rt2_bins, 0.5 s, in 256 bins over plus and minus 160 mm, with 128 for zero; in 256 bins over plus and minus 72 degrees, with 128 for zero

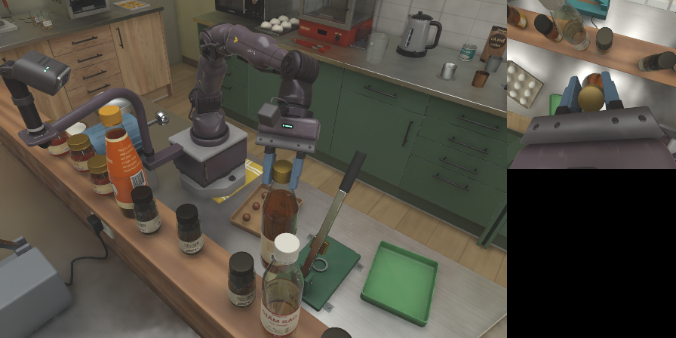R 506 -255 448, 28 -51 -82, -88 -47 -1, 33. Camera 782 -612 832, -54 56 -63, 72 69 1

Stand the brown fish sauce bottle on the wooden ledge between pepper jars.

0 93 69 176 128 128 155 255
